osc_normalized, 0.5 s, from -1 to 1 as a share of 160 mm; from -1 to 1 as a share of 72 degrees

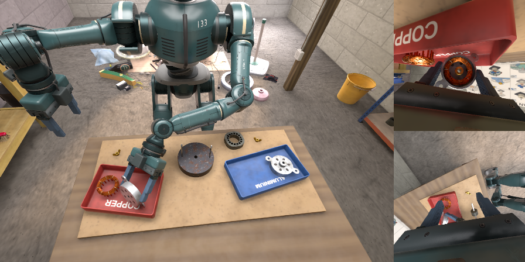R 432 -358 225, 0 0 -100, -98 20 0, 77. L 590 -193 68, 70 -46 -55, 63 76 17, 78. Base. Camera 833 -47 633, -63 10 -77, 11 99 4

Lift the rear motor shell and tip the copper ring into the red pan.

[0.000, 0.000, 0.000, 0.000, 0.000, 0.000, -0.41, -0.003, 0.010, -0.019, -0.035, -0.056, -0.001, -0.24, 0.000, 0.000, 0.000]
